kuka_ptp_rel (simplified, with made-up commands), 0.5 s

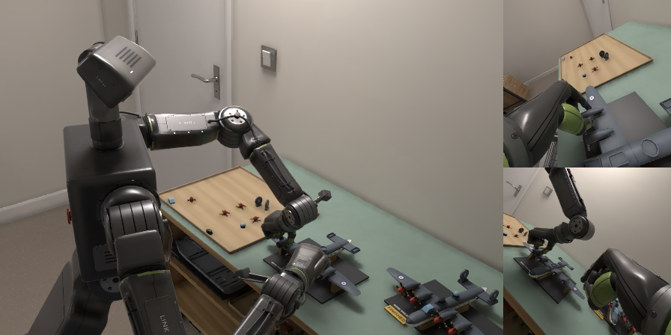R joints 3 51 -19 125 64 -25 -14, 440 -136 158, 45 47 -76, 55 53 65, 0, tips 21 44 80, 18 48 124, 6 44 74, -10 40 66, -22 38 59. L joints 90 3 -121 76 89 -104 -172, 476 115 70, 20 17 -96, 37 -92 -9, 4, tips 15 -32 123, 16 -59 126, 7 -44 64, -10 -42 58, -22 -41 52. Torso joints 460. Base. Camera -28 -1123 969, 28 85 -45, 95 -31 1

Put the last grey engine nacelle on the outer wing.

L: PTP_REL {A1 -0.53, A2 -0.14, A3 -0.27, A4 -0.20, A5 -0.56, A6 0.41, A7 0.43}
L: GRIP(0.0)
